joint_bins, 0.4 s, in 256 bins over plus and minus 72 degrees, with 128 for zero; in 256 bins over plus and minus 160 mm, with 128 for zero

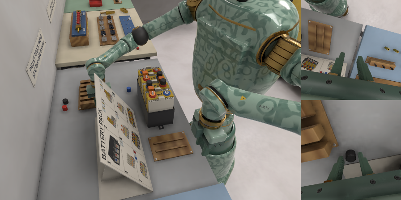R joints 64 25 -66 58 -136 89 101, 584 -196 29, 4 20 -98, -98 18 0, 36. L joints 119 70 -118 129 121 -96 77, 364 301 216, 0 0 -100, 17 99 0, 32. Torso joints 353. Base. Camera 675 588 772, -30 -67 -68, -91 40 1

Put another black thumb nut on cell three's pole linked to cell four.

128 128 128 128 128 127 128 0 128 128 128 128 128 128 128 74 128 128 128 128
